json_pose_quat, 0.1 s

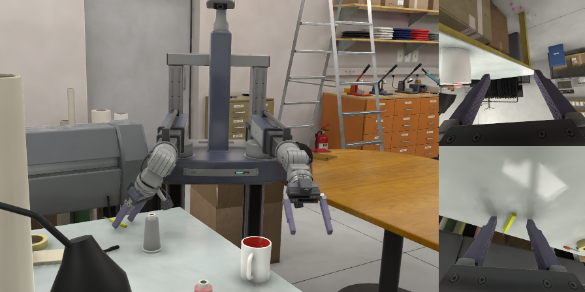R 543 -316 20, -34 -47 -81, 81 -58 0, 54. L 794 170 91, 86 0 -52, 0 100 0, 80. Camera 1904 -151 534, -98 8 -21, 7 100 2
{"right": {"position": [0.543, -0.316, 0.020], "rotation": [0.139, 0.847, 0.436, -0.271], "gripper": 0.054}, "left": {"position": [0.794, 0.170, 0.091], "rotation": [0.492, 0.000, 0.870, -0.001], "gripper": 0.080}}

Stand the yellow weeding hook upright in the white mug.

{"right": {"position": [0.543, -0.315, 0.017], "rotation": [0.136, 0.850, 0.437, -0.263], "gripper": 0.017}}
